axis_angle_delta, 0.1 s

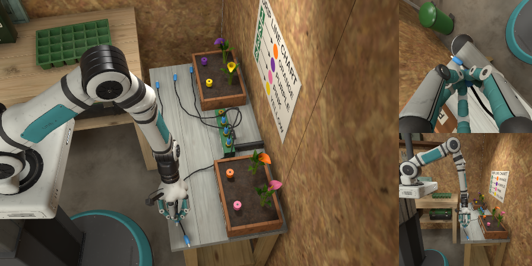R 473 -10 88, 8 -52 -85, 9 85 -51, 11, tips 0 -10 144, 9 -3 143, 13 9 145, -13 8 145, -9 -3 143. Base. Camera 573 -483 1342, -1 54 -84, 100 0 -2

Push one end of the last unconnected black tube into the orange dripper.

position: 1.1 1.1 2.4; rotation: 0.73 -0.37 -0.58 12.9; gripper: 0.0; thumb: 0.0 0.7 -0.4; index: -1.1 0.3 -0.6; middle: -1.4 -1.1 -1.0; ring: 1.5 -1.0 -1.0; little: 1.1 0.4 -0.7
base: 0.0 0.0 0.0
